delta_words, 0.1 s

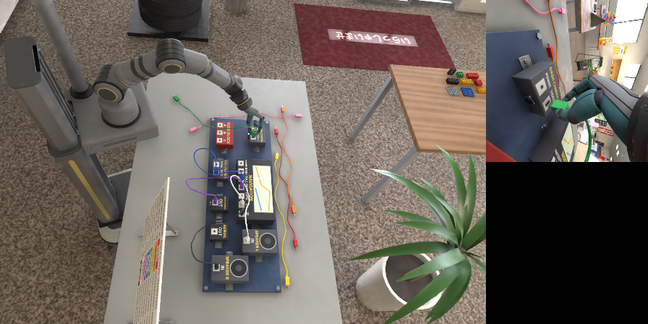R 168 1097 814, 1 79 -62, 100 2 4, 7, tips 13 25 104, 14 50 105, 6 38 53. Base. Camera 1184, 9 85 52, 99 -11 0

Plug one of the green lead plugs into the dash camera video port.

R down 4 near 1 tipaway 0 close 7t501512497i502488495 B500500500
